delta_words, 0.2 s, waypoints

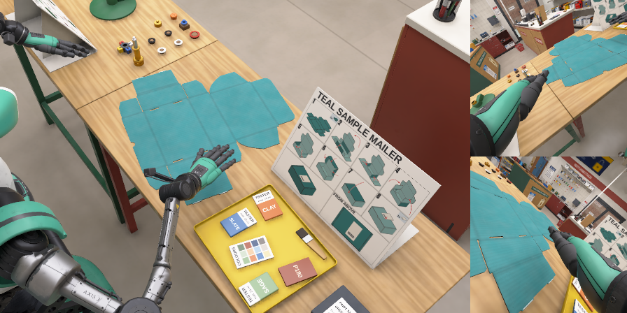R -77 1177 836, 16 94 29, 48 -33 81, 28, tips 56 104 74, 26 141 101, 4 153 102, -18 145 97, -39 121 88. L -560 1076 1190, 18 96 -21, -89 7 -45, 28, tips 55 -104 75, 27 -140 101, 5 -153 102, -18 -145 97, -40 -121 88. Base. Camera 2048, 0 79 61, 100 0 0

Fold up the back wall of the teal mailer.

R right 0 open 1t499500500i501503496m500500500r500500500l500502498 L right 41 down 12 away 4 tipnear 3 cw 4 tipright 3 open 1t500500500i500498496m500500500r501501501l499498498 B500500500
